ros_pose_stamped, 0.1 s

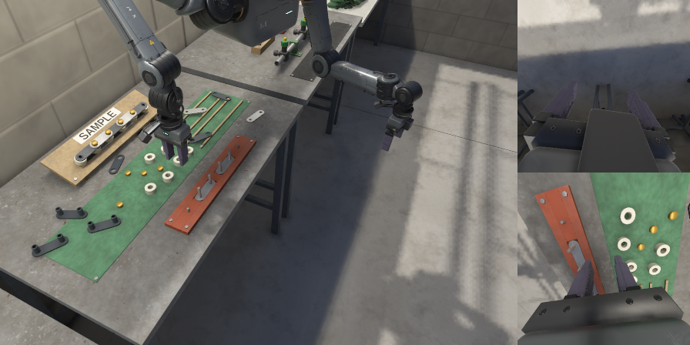R 135 -511 978, 0 0 -100, -98 -21 0, 39. L 526 186 824, 0 0 -100, 0 -100 0, 94. Base. Camera 831 -975 1726, -45 54 -71, 76 65 2
right_pose: {position: {x: 0.1350, y: -0.5115, z: 0.9783}, orientation: {x: 0.777, y: -0.630, z: -0.002, w: 0.002}}
right_gripper: {position: 0.0394}
left_pose: {position: {x: 0.5260, y: 0.1860, z: 0.8235}, orientation: {x: -1.000, y: 0.000, z: 0.000, w: 0.000}}
left_gripper: {position: 0.0940}
base: {forward: 0.0000, left: 0.0000, turn_left: 0.000}

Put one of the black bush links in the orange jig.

right_pose: {position: {x: 0.1258, y: -0.5518, z: 0.9721}, orientation: {x: 0.765, y: -0.644, z: -0.002, w: 0.004}}
left_pose: {position: {x: 0.5258, y: 0.1854, z: 0.8236}, orientation: {x: -1.000, y: 0.000, z: 0.000, w: 0.000}}
base: {forward: 0.0001, left: 0.0000, turn_left: 0.000}
